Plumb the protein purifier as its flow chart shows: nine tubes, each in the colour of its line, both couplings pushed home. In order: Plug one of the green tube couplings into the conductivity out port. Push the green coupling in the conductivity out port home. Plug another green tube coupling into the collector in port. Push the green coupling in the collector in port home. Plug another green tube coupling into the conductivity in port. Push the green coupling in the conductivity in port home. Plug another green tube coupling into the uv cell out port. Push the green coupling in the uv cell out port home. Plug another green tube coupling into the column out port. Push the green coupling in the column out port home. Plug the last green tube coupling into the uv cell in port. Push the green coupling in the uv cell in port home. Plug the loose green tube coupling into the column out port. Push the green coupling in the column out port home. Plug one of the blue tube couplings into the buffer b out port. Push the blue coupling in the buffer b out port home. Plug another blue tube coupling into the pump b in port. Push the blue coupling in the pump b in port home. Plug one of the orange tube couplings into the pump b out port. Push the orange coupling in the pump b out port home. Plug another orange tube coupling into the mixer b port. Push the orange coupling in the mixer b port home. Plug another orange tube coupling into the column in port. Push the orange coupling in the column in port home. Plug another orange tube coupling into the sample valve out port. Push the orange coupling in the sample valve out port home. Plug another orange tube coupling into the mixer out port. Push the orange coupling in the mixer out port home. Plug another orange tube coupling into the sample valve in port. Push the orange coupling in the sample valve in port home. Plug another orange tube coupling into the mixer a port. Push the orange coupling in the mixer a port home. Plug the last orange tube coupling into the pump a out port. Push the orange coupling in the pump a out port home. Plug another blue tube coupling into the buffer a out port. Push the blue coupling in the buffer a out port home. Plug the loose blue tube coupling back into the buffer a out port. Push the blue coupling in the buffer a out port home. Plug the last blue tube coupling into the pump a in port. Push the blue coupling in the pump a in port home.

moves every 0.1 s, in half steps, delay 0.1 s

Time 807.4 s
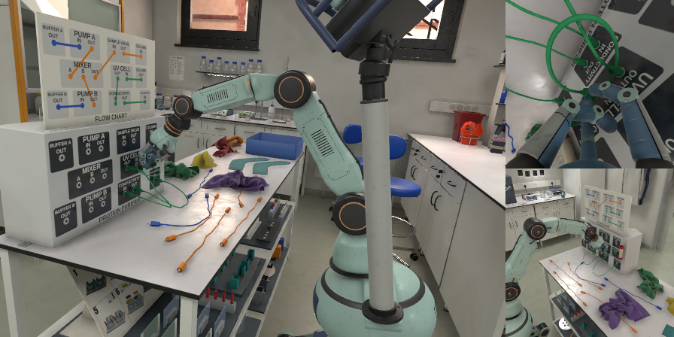C515 R417576524444582514421443520018t500528602i511500642m488501643e531506485

R499498501497506489500
R499498499497506489500
R499500499499504493500
R497500500500502497500
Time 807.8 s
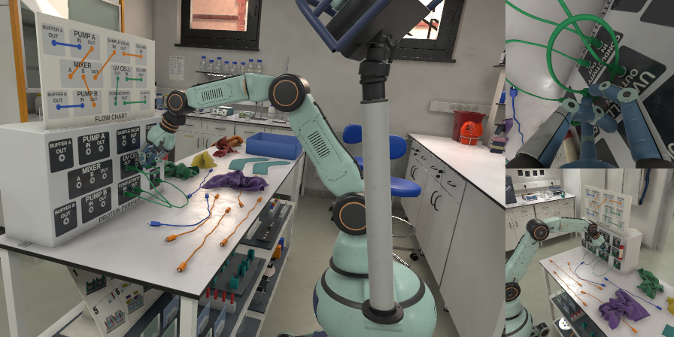C515 R417576524452587514417450525018t500528602i511500642m488501643e528509486

R486498506
R472500508
R469500508
R476496507
